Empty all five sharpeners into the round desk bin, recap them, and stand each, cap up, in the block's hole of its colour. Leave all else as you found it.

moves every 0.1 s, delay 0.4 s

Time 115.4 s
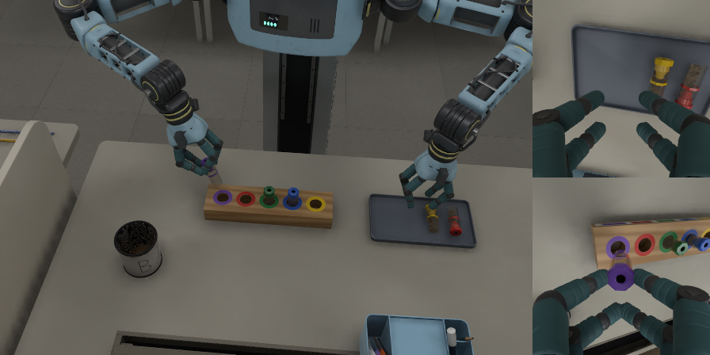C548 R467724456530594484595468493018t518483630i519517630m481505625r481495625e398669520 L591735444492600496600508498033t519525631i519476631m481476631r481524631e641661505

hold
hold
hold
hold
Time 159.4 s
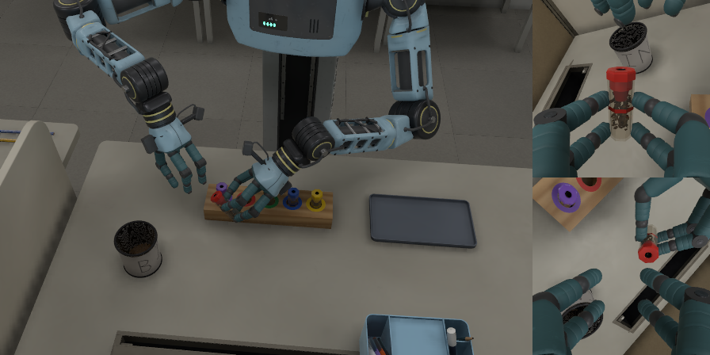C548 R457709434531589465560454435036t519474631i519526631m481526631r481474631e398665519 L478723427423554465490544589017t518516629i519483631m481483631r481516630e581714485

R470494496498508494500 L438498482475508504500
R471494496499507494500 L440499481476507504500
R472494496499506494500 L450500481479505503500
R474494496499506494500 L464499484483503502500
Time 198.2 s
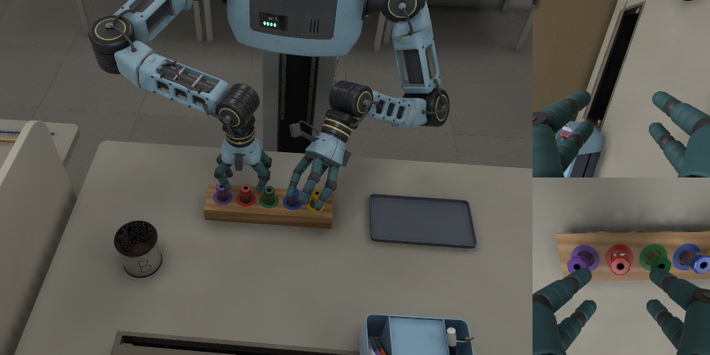C548 R489725454503600502600497491059t519462631i519537631m481537631r481464631e422665492 L520713426457557430475566570060t518538631i519462631m481462631r481538631e597720503

hold
hold
R500500501
hold
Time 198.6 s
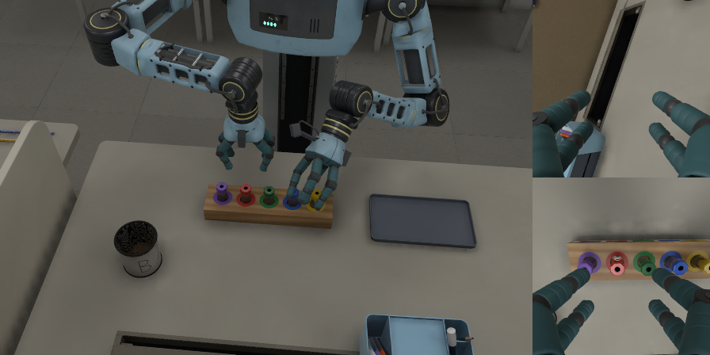C548 R490717458503600502600497491060t519462631i519538631m481537631r481463631e421662492 L520713426457557430475566570060t518538631i519462631m481462631r481538631e597720503

hold
hold
hold
hold
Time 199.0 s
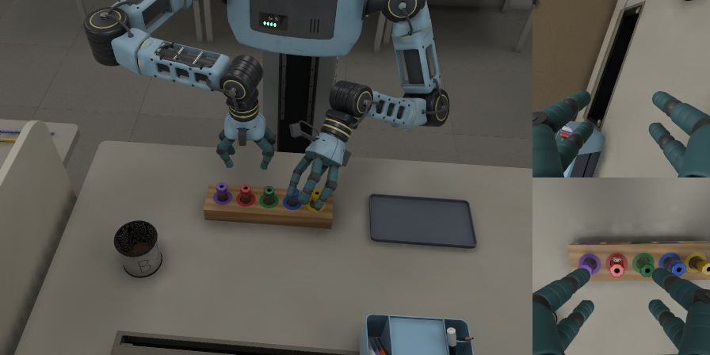C548 R490717458503600502600497491060t519462631i519538631m481537631r481463631e421662492 L520713426457557430475566570060t518538631i519462631m481462631r481538631e597720503

hold
hold
hold
hold
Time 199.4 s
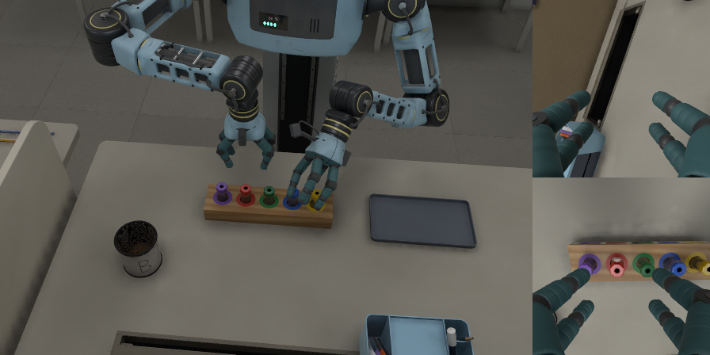C548 R490717458503600502600497491060t519462631i519538631m481537631r481463631e421662492 L520713426457557430475566570060t518538631i519462631m481462631r481538631e597720503

hold
hold
hold
hold
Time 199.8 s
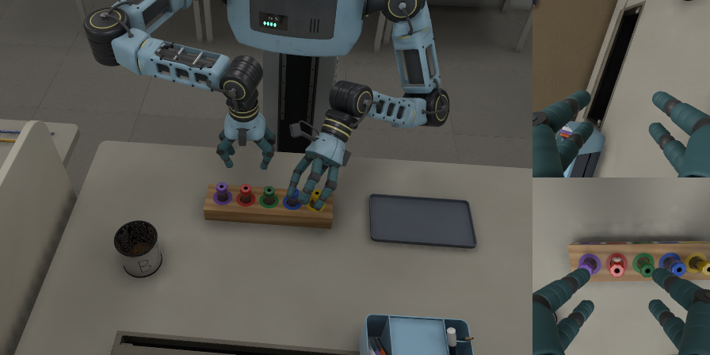C548 R490717458503600502600497491060t519462631i519538631m481537631r481463631e421662492 L520713426457557430475566570060t518538631i519462631m481462631r481538631e597720503

hold
hold
hold
hold
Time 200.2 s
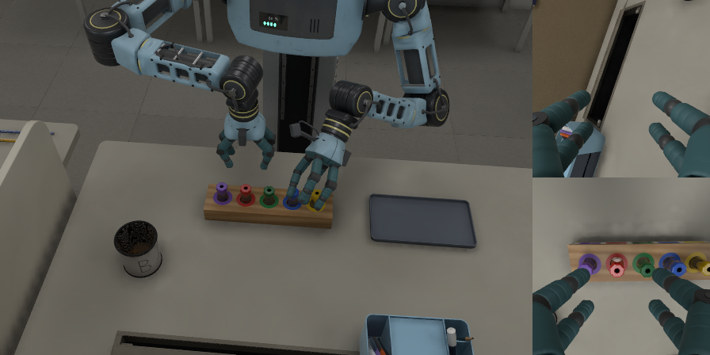C548 R490717458503600502600497491060t519462631i519538631m481537631r481463631e421662492 L520713426457557430475566570060t518538631i519462631m481462631r481538631e597720503

hold
hold
hold
hold
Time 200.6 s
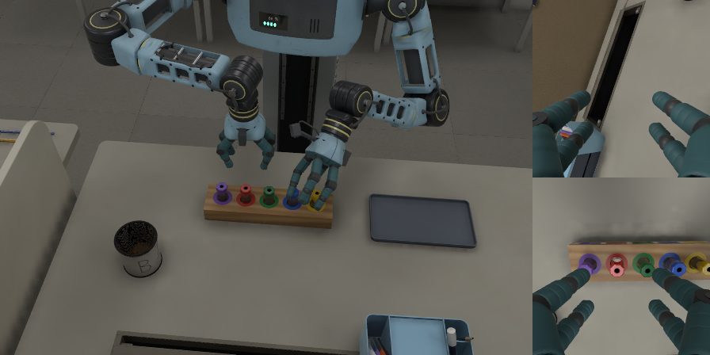C548 R490717458503600502600497491060t519462631i519538631m481537631r481463631e421662492 L520713426457557430475566570060t518538631i519462631m481462631r481538631e597720503

hold
hold
hold
hold
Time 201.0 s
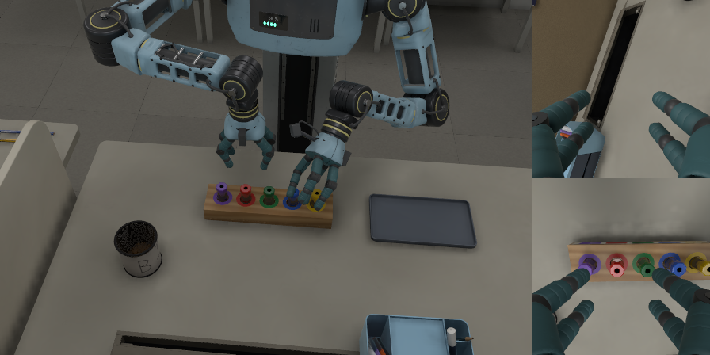C548 R490717458503600502600497491060t519462631i519538631m481537631r481463631e421662492 L520713426457557430475566570060t518538631i519462631m481462631r481538631e597720503

hold
hold
hold
hold
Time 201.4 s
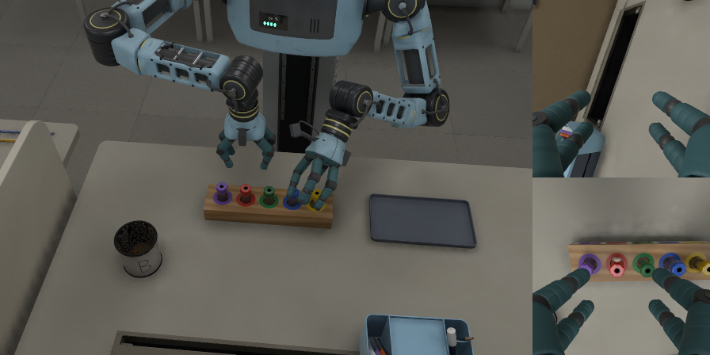C548 R490717458503600502600497491060t519462631i519538631m481537631r481463631e421662492 L520713426457557430475566570060t518538631i519462631m481462631r481538631e597720503

done
